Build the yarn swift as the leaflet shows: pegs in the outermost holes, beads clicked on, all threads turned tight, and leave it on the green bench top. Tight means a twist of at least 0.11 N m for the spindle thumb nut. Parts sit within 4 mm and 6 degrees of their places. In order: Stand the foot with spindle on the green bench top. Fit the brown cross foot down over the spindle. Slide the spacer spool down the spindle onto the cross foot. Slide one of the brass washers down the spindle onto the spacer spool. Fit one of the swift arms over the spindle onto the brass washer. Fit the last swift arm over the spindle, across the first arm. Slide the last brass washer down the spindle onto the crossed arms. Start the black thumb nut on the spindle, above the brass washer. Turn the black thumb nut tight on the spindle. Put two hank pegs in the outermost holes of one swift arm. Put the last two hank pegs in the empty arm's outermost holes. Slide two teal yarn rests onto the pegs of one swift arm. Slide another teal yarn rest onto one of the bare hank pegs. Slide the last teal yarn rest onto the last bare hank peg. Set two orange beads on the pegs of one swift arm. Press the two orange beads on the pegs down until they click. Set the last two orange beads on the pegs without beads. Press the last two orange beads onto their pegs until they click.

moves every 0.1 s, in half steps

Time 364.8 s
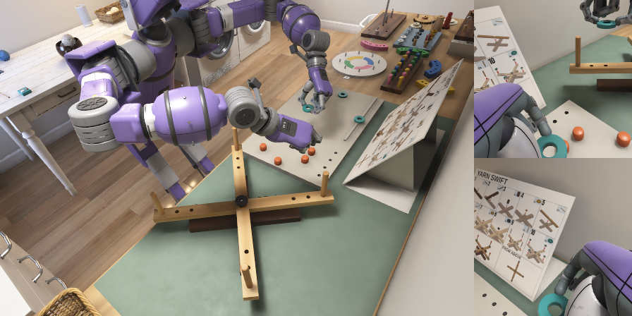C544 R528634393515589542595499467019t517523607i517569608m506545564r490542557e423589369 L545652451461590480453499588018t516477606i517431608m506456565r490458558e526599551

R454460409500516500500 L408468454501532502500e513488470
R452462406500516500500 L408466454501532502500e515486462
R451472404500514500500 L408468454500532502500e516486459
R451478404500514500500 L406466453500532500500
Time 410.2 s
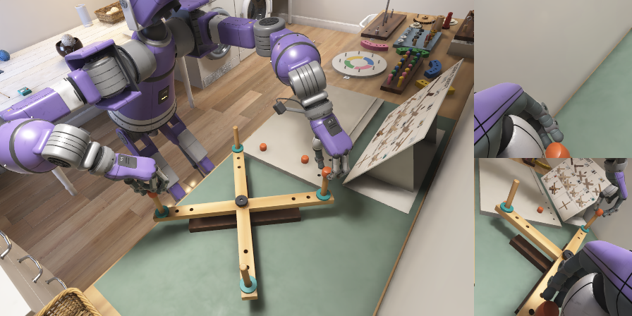C544 R433640368500600503598500522024t515528624i524567625m506567625r490543556e343603384 L543641375500600500446500584024t514472624i524433625m506432625r490457556e517595470

Rt500493500i500506500m500506500r500499505 Lt500508500i500493500m500493500r500501505
Rt500493500i500505500r500499505 Lm500496500r500502506
Rr500499506 Lm500498500r500502506
R500502500r500499505 L500502500r500501505
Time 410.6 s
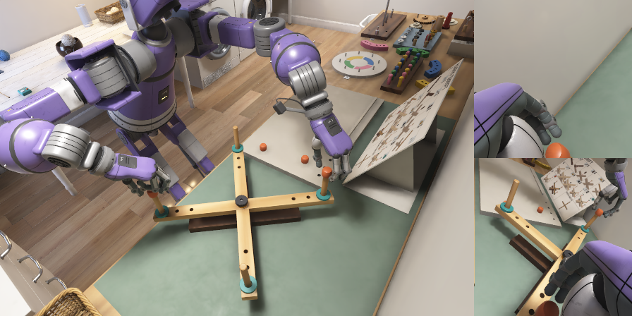C544 R433641368500600503598500522037t515521624i524572625m507573625r490541562e343603384 L543641375500600500446500584037t514479624i524427625m507427625r490460563e517595470

R500512500501500496500r500499504 L498512501497500497500r500500504
R498524501500500490500 L497524503493500494500
R496528501501500488500 L499528504491498494500
R494530501500500490500t500502500i500499500m500498500r500500501 L500530502491500494500t501498500i500502500m500502500
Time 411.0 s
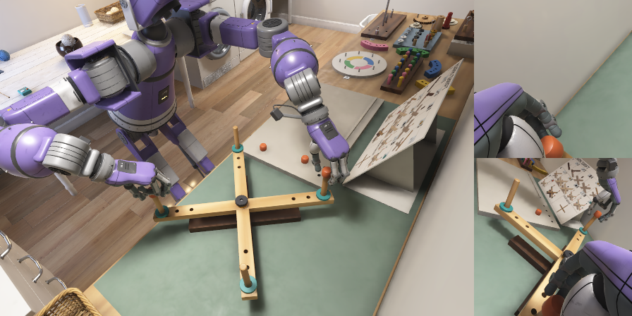C544 R433645368506600503597493522037t515520624i524573625m507573625r490540565e341604387 L543646375504600495446507584037t514479624i524427625m507427625r490460566e520598473

R496538501500500492500t500504500i500497500m500496500e488516516 L498538501493500496500t501496500i500504500m500504500
R498546501500500492500e491514512 L500548502495500497500i500504500m500504500
R500550502500500492500t500504500i500497500m500496500 L500550500495500497500t500496500i500504500m500504500
R500550502501500494500t500503501i500497501m500496501 L500548500495500497500i500504500m500504500
